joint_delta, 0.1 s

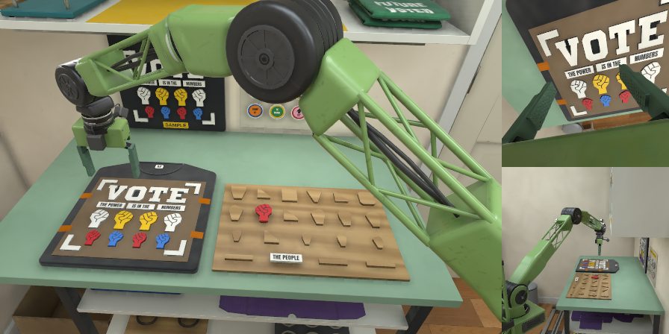R joints -9 52 62 0 66 63, 1059 150 120, 0 0 -100, -82 -58 0, 104. Torso joints 557. Base. Camera 386 471 648, 48 -64 -61, -79 -61 2

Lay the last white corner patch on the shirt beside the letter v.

done
